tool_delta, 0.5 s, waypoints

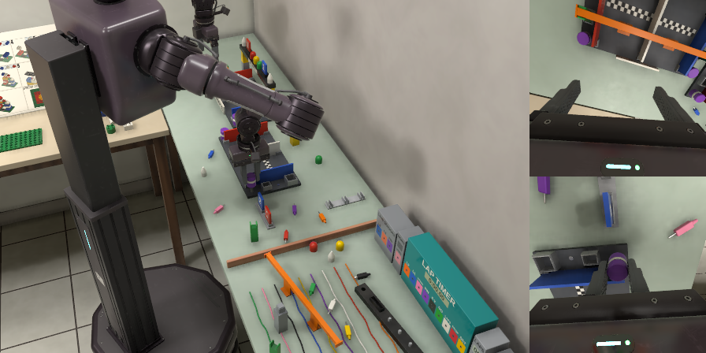R -73 1117 1328, 0 100 0, -94 0 -33, 28. L -233 990 1879, 0 100 0, 51 0 -86, 110. Base. Camera 1963, -2 64 77, 100 3 0

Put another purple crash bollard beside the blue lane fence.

R499499509500500500489 L500500500 B500500500
